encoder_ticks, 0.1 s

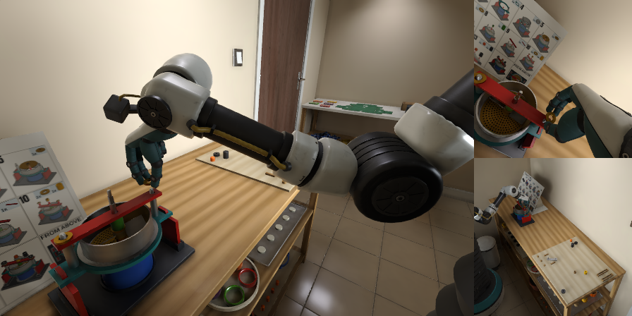R joints 25 6 87 -10 -79 27, 563 -319 192, 1 1 -100, 88 -48 1, 16, tips 15 32 124, 24 62 125, 6 63 124, -10 43 56, -22 42 51. Torso joints 455. Base. Camera 352 65 425, 7 -91 -41, -100 -9 2
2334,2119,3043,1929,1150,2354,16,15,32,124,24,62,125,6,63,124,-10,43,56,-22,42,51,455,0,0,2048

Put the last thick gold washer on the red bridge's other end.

2328,2119,3045,1928,1157,2363,1,16,42,121,22,54,123,6,60,123,-10,43,56,-21,41,52,455,0,0,2048
